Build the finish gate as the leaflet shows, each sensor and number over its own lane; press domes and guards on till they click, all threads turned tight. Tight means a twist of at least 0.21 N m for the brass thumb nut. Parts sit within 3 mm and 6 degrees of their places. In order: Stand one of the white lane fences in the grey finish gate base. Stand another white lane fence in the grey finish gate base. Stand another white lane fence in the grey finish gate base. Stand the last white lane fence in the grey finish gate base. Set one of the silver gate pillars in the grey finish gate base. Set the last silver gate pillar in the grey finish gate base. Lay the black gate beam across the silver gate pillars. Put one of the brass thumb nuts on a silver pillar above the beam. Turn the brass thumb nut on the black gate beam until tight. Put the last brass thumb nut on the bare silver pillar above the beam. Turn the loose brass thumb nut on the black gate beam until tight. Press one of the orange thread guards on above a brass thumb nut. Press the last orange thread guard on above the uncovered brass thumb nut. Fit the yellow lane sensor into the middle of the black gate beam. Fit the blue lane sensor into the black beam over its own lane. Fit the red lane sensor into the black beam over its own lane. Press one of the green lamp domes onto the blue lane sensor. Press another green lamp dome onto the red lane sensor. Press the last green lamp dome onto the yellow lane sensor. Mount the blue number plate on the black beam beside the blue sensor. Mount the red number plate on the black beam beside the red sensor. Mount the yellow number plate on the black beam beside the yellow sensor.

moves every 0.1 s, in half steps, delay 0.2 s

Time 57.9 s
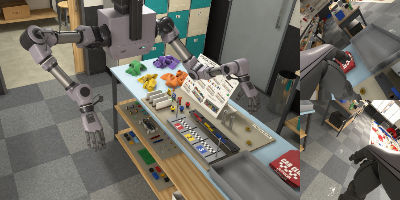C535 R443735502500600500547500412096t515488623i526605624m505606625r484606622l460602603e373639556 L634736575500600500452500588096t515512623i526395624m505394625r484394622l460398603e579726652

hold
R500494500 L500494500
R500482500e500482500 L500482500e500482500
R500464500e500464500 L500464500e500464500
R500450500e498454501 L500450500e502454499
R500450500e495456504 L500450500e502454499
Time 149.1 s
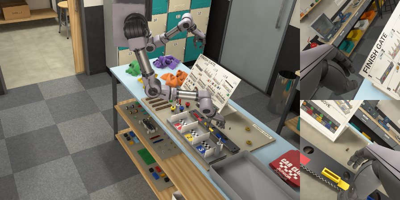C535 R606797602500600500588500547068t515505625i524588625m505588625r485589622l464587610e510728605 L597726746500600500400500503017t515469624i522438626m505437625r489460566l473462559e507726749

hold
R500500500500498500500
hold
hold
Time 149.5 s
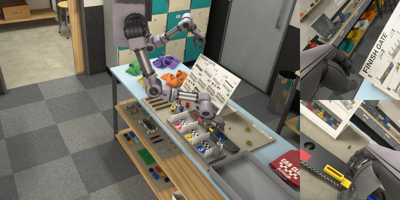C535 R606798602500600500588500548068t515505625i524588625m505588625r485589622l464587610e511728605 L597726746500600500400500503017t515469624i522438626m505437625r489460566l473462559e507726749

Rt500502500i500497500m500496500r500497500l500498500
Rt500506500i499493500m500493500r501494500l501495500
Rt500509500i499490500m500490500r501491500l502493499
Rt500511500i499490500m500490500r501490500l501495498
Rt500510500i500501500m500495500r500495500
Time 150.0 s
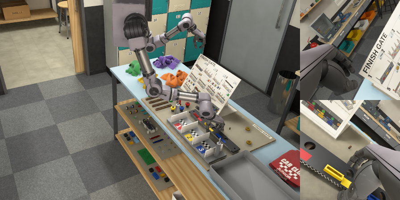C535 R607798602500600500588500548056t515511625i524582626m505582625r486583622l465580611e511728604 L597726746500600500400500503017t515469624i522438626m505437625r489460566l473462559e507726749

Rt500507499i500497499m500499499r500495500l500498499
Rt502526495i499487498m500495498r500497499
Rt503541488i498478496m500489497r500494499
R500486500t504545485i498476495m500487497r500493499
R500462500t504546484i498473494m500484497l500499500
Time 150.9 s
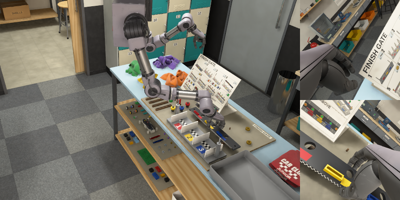C535 R606792601500600500588500548050t515515625i523579625m505579626r486579622l466574609e509728604 L597726746500600500400500503017t515469624i522438626m505437625r489460566l473462559e507726749

Rt503537490i498479496m500487497
R503482500t503533492i499481497m500488498r500495499
R501454502t503531493i499482497m500489498
R500428500t503530493i499483497
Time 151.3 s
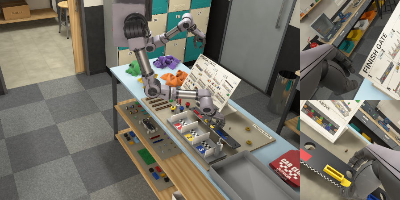C535 R606790602500600500588500548050t515514625i523579625m505579626r486579622l467573609e509728604 L596726746500600500400500503017t515469624i522438626m505437625r489460566l473462559e507726749

R499412498t503529493r500496499
R502402499t502531493
R502398499t502536490i498480496m500488497r500495499
R489408494t503540488i498478495m500487496
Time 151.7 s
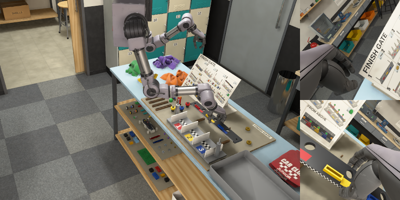C535 R606776602500600500588500548050t516514625i523579626m505579626r486579622l467573609e507729603 L596726746500600500400500503017t515469624i522438626m505437625r489460566l473462559e507726749

R467422481500500500500t503541487i498477495m500486496
R441450469
R420478456500500500500
R410498451
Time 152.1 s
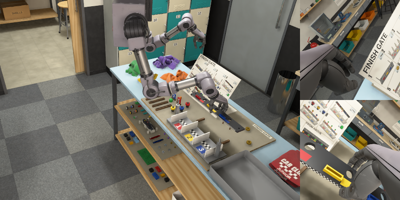C535 R599757598501600500588500548050t515514624i523579625m505579625r486579621l467573609e502729597 L597726746500600500400500503017t515469624i522438626m505437625r489460566l473462559e507726749

R406504449t504539489i498478496m500487497
R417506455500498500500t504537490i498479496
R437512467t503536490i498480496m500488497
R462512480t503534491i499481496r500496500
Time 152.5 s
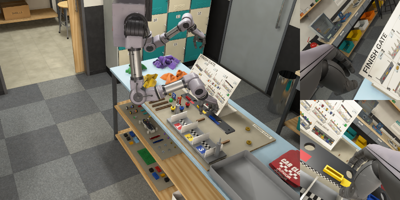C535 R582757589501600499588500548050t515514625i523579626m505579625r486579621l467573609e481726578 L596726746500600500400500503017t515469624i522438626m505437625r489460566l473462559e507726749

R485506492t503533492i499482497m500489498
Rt503532492
hold
Rt503531493m500489497
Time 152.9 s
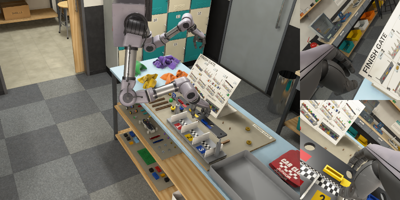C535 R576759585501600499587499549050t515514625i523579626m505579626r486579622l467573609e475723572 L596726746500600500400500503017t515469624i522438626m505437625r489460566l473462559e507726749

Rt503533492i499481496m500488497
R500500500t503534491i499480496r500495499
R500504500
R502508499501498502500t503536490m500488497
R502510499
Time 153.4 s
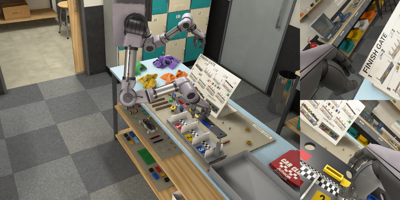C535 R576759585501600499587500549050t515514625i523579626m505579626r486579622l467573609e475723572 L597726746500600500400500503017t515469624i522438626m505437625r489460566l473462559e507726749

R502508499
R500506500
hold
R499502498
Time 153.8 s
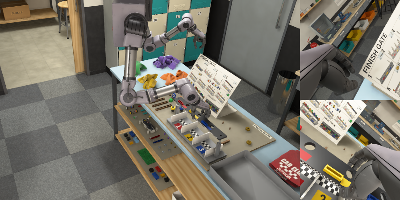C535 R576762585500600500587500549050t515514625i523579626m505579626r486579622l467573609e476723573 L597726746500600500400500503017t515469624i522438626m505437625r489460566l473462559e507726749

R500504500503500500500
R500506500
R500504500
hold
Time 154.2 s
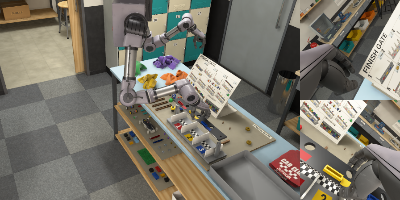C535 R576763585500600501587499549050t515514625i523579626m505579626r486579622l467573609e475723572 L597726746500600500400500503017t515469624i522438626m505437625r489460566l473462559e507726749

hold
hold
R503516500
R503534500
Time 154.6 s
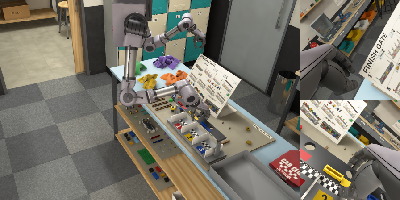C535 R576763585500600501587499549050t515514625i523579626m505579626r486579622l467573609e475723572 L597726746500600500400500503017t515469624i522438626m505437625r489460566l473462559e507726749

R501540502
R500534500
R500518500500500500500
hold
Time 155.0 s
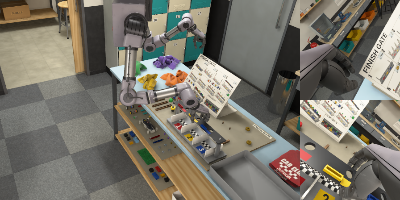C535 R576771585500600501587499549050t515514625i523579626m505579626r486579622l467573609e475725577 L596726746500600500400500503017t515469624i522438626m505437625r489460566l473462559e507726749

hold
R500504500t501528494i499485497m500491498r500497500
Rt500510499i500495499m500497499r500499500
Rt500499500i500501500m500501500r500501500
Rl500501500
R499502498i500501500m500501500r500501500l500502500
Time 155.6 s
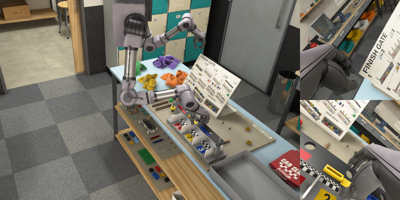C535 R576771585500600501587499549052t515513625i523579625m505579625r486579622l467573609e476725577 L597726746500600500400500503017t515469624i522438626m505437625r489460566l473462559e507726749

Rt500500499i500501500m500501500r500501500
Rt500498500i500503500m500503500r500503500l499504500
Rt500493500i501506500m500507500r499506500l498508500
Rt500492500i501509500m500509500r499509500l497513500
Rt500495500i501506500m500506500l498507501
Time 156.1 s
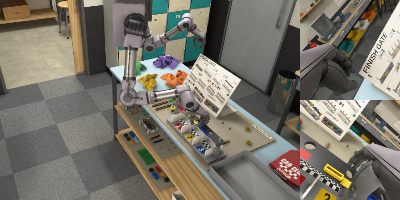C535 R576772585500600501587499549058t515510624i524583626m505582625r486582622l466576609e475725577 L597726746500600500400500503017t515469624i522438626m505437625r489460566l473462559e507726749

Rt500499500i500502500m500502500r500503500l499505500
Ri500499500m500499500r500499500
R500496500r500499500
R500478500i500499500
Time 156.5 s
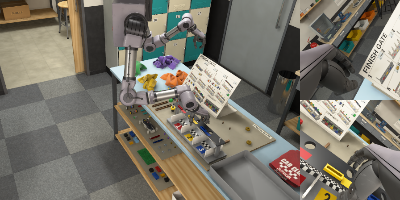C535 R576772585500600501587499549070t515504624i524589626m505589625r485589622l463588610e475725577 L597726746500600500400500503017t515469624i522438626m505437625r489460566l473462559e507726749

R500458500
R500452500
R500454500
R500472500
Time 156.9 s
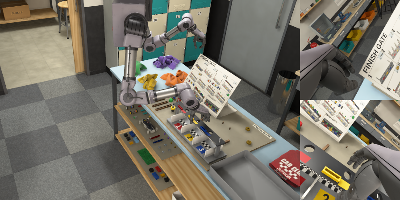C535 R576766585500600501587499549069t515505624i524588626m505589625r485589622l463588609e475724573 L597726746500600500400500503017t515469624i522438626m505437625r489460566l473462559e507726749

hold
hold
R500500500
hold
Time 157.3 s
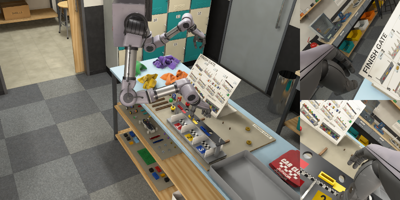C535 R576761585500600501587499549069t515505624i524588626m505589625r485589622l463588609e476723571 L597726746500600500400500503017t515469624i522438626m505437625r489460566l473462559e507726749

Rt500499500i500502500m500501500r500499500
Rt500493500i501508500m500505500r501484496l501493502
Rt500487500i501511501m500512501r503460479l506469497
Rt500486499i501514499m500515500r503455456l510450476
Rt500490498m500512499r502472453l507460453
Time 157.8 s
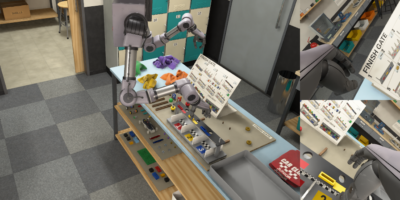C535 R576761585500600501587499549089t515494625i525599626m505597626r488557609l468565610e476723571 L597726746500600500400500503017t515469624i522438626m505437625r489460566l473462559e507726749

Rr500491468l502484458
Rl500500477
Rm500501500r500500496l500501493
Rl500501496
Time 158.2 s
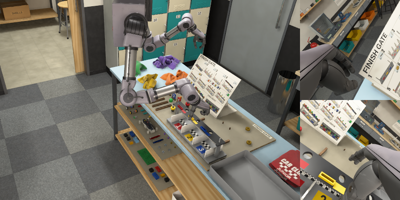C535 R576761585500600501587499549096t515488623i526605625m505606625r489540567l473537563e476723571 L597726746500600500400500503017t515469624i522438626m505437625r489460566l473462559e507726749

hold
R500490500t500509502i500496501m500496500
R500470500t500513502i499493501m500492500
R500458500t500514501i499491500m500489500
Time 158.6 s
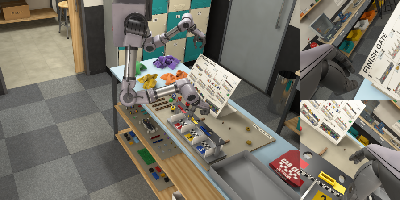C535 R576759585500600502587499549095t515492624i525601626m505604625r489540567l473538560e476722571 L597726746500600500400500503017t515469624i522438626m505437625r489460566l473462559e507726749

R500456500t500512500i499494499m500489500
R500466500t500510500m500489500
Rt500510500i500496499m500490500
R501496502i499493499m500489500
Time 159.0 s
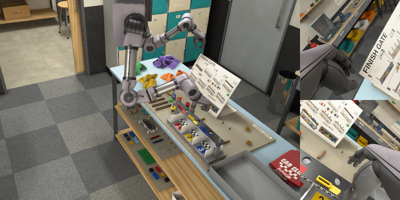C535 R576752585500600501587499549071t515506624i525592626m505592625r489540567l473538560e476720566 L597726746500600500400500503017t515469624i522438626m505437625r489460566l473462559e507726749

Rt500505500i499490500m500489500
Rt500503500i499490500m500494500
Rt500503500i499495500m500495500
Rt500503500i500495500m500496500 B502499500
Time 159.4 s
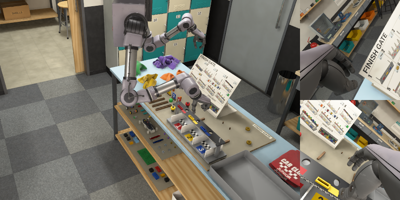C535 R576751585500600501587499549052t515514625i524582625m505579625r489540567l473538560e477720566 L597726746500600500400500503017t515469624i522438626m505437625r489460566l473462559e507726749

Rt500503500i500496500m500497500 B508494500
Ri500498500r500500499 B519485500
Rt500514498i499493499m500493499r500500497l500500498 B530476500
Rt500501500i500499500m500500501r500500499l500499500 B539469500
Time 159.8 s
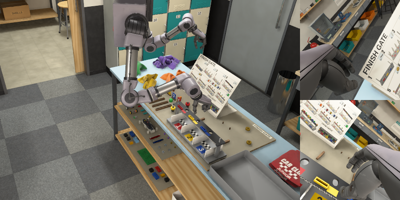C535 R581751581500600501587499549043t515518624i523576625m505575625r489540566l473538560e480720563 L601726742500600500400500503017t515469624i522438626m505437625r489460566l473462559e511726746

Rm500501500r500500501 B545465501
Rl500500501 B548462501
B548462500
Rm500501500 B546464500
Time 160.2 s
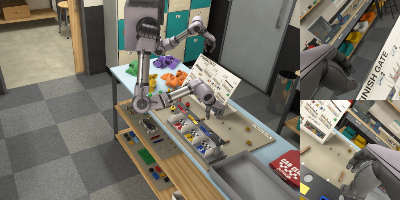C535 R600751565500600501587499550042t515519624i523575625m505575625r489540566l473537560e498720548 L620726726500600500400500503017t515469624i522438626m505437625r489460566l473462559e528726731

B540469501
B533474501
B523482500
B511491500
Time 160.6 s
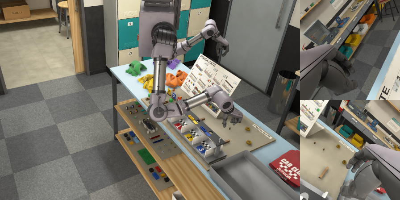C535 R617751552500600501587499550042t515518624i523575625m505575625r489540566l473538560e516720533 L637726713500600500400500503017t515469624i522438626m505437625r489460566l473462559e546726716

hold
hold
hold
hold
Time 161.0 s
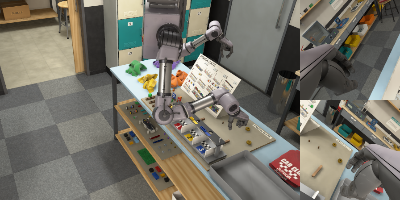C535 R618751551500600501587499550042t515518624i523575625m505575625r489540566l473538560e519720531 L638726712500600500400500503017t515469624i522438626m505437625r489460566l473462559e549726714

hold
R520520511500504500500
R542544524500510500500
R560562539500512500500
R566568540497514500500
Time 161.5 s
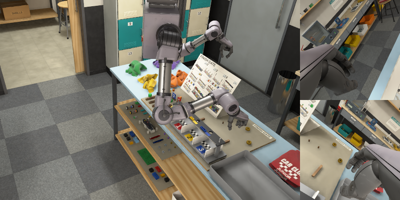C535 R622756553500600502588499547042t515518625i523575625m505575625r489540566l473538560e523725541 L638726712500600500400500503017t515469624i522438626m505437625r489460566l473462559e548726714

R570572545497514500500
R573574548497514500500
R573576548497516500500
R572574547499516498500
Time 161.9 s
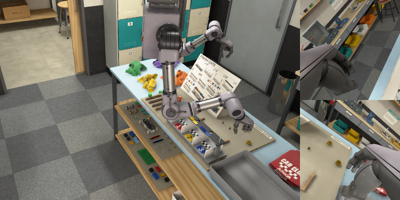C535 R635769561500600501592500539042t515518625i523575625m505575625r489540566l473538560e537731564 L638726712500600500400500503017t515469624i522438626m505437625r489460566l473462559e548726714

R572574547499514498500
R571570542497514497500
R557564535497512497500
R535552523499508498500
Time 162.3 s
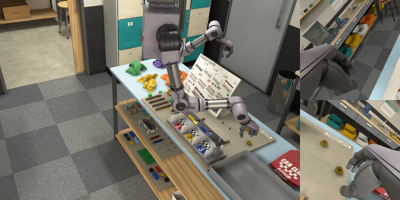C535 R650785571499600501596500528042t515518625i523575625m505575625r489540566l473538560e551728578 L638726712500600500400500503017t515469624i522438626m505437625r489460566l473462559e548726714

R516532510
R505512503499502498500
hold
hold
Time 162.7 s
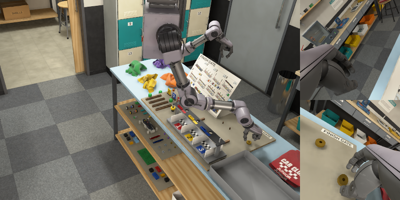C535 R657794575500600500597500523042t515518625i523575625m505575625r489540566l473538560e557726580 L638726712500600500400500503017t515469624i522438626m505437625r489460566l473462559e548726714

R500522500
R500540500
R500530500
R500510500
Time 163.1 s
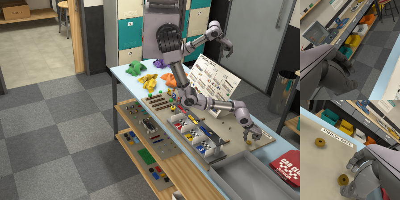C535 R657797575500600500597500523042t515518625i523575625m505575625r489540566l473538560e558726580 L638726712500600500400500503017t515469624i522438626m505437625r489460566l473462559e548726714

hold
hold
hold
hold
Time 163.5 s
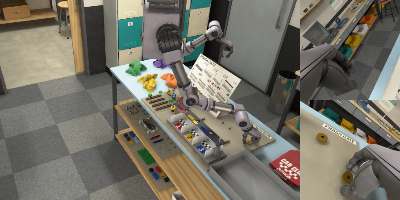C535 R657800575500600500597500523042t515518625i523575625m505575625r489540566l473538560e558726580 L638726712500600500400500503017t515469624i522438626m505437625r489460566l473462559e548726714

Rt500504500i500497500m500497500
Rt500508500i499493500m500493500
Rt500510500i499490500m500490500
Rt500505500i500495500m500495500
Rt500504500i500495500m500495500
Rt500507498i500496499m500497499r500500499
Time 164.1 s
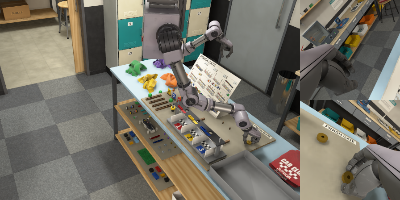C535 R657800575500600500597500523026t515526625i522567625m505567625r489540566l473538560e558726580 L638726712500600500400500503017t515469624i522438626m505437625r489460566l473462559e548726714

Rt501520494i499490497m500491497r500500497l500500498
Rt502526491i499488496m500489495
R502486499t502522492r500500497l500500497
R502462499t502522492i499488496m500488495r500500497
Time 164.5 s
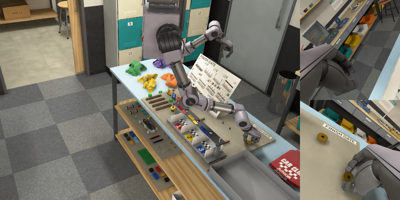C535 R657800575500600500597500523021t515529624i522565625m505566625r489540564l473538559e558726580 L638726712500600500400500503017t515469624i522438626m505437625r489460566l473462559e548726714

R500456500t502521493i499488497r500500497l500500498
R500476500i499489497r500500497l500500498
hold
R500500500t502519494i499490497m500490496r500501497l500500498
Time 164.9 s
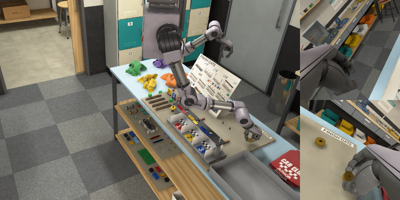C535 R657793575500600500597500523021t515529624i522565625m505566625r489540560l473538556e556727581 L638726712500600500400500503017t515469624i522438626m505437625r489460566l473462559e548726714

Rt502517495l500501498
R489490494500490500500t502515496i499492498m500491497r500501498l500501498
R467474481500474500500r500501498l500501498
R447460466500460500500m500492497r500501499l500501498
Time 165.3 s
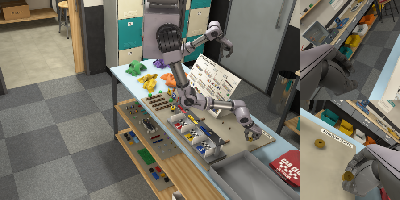C535 R656793575500600500597500526021t515529624i522564625m505565625r488541557l473538553e556727580 L638726712500600500400500503017t515469624i522438626m505437625r489460566l473462559e548726714

R438452461501452502500r500501499
R434446460503446500500t501514496i499493498m500493498l500501499
R434446460503444500500r500501500
R429444458503444500500t501513497i500494498m500494498
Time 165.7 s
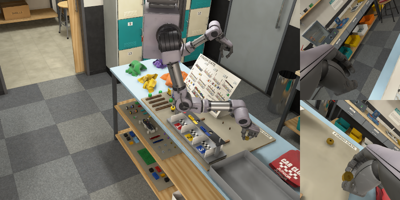C535 R644783567501600500583499556021t516529624i522564625m505565625r488542556l472540551e546729567 L638726712500600500400500503017t515469624i522438626m505437625r489460566l473462559e548726714

R429444458503444503500
R429446458503444503500t501512497
R432446458504444502500
R429444458504444502500
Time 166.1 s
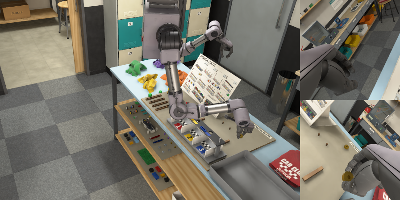C535 R629771558500600501554499584022t516528624i522565625m505565625r488543556l472540551e538727548 L638726712500600500400500503017t515469624i522438626m505437625r489460566l473462559e548726714

R431444457503446503500
R429444458503446503500
R431446459503444503500
R431450457501444502500
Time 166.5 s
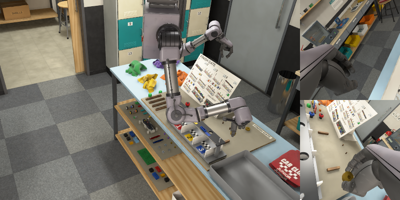C535 R616761551500600501521499598022t516528624i522565625m505565625r488543556l472540551e533717528 L638726712500600500400500503017t515469624i522438626m505437625r489460566l473462559e548726714

R434458460503448503500
R447486469503460503500
R473528484501478502500
R492544497
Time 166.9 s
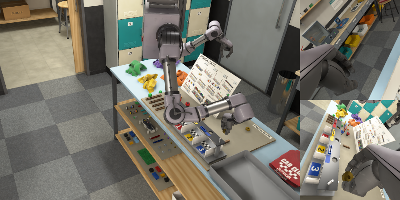C535 R601752542498600502482498598022t516528624i522565625m505565625r488543556l472540551e529707515 L638726711500600500400500503017t515469624i522438626m505437625r489460566l473462559e548726714

R498526501
hold
hold
hold
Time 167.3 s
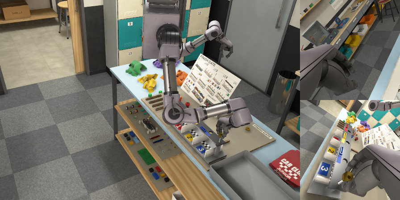C535 R599758541498600502477497597022t516528624i522565625m505565625r488543556l472540551e529710518 L638726712500600500400500503017t515469624i522438626m505437625r489460566l473462559e548726714

R500502500
R500504500
R499506498500500497500
R497506500
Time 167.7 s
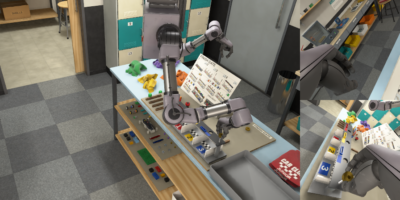C535 R599758541498600502477497597022t516528624i522565625m505565625r488543556l472540551e529710519 L638726712500600500400500503017t515469624i522438626m505437625r489460566l473462559e548726714

R497506500500500497500
R500506500
R500508500
R500510500
